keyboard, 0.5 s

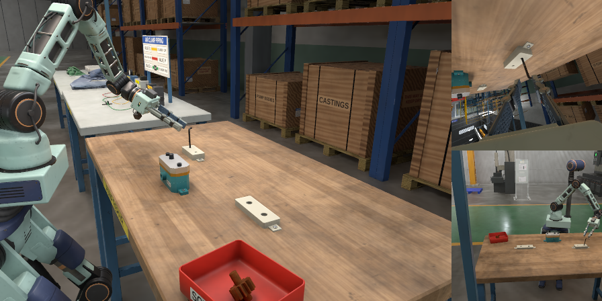R -175 322 1282, 83 51 -24, 28 0 96, 30. Base. Camera 431, 0 31 95, 100 0 0

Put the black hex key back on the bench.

> d27 f32 s7 k2 q4 l10 x30
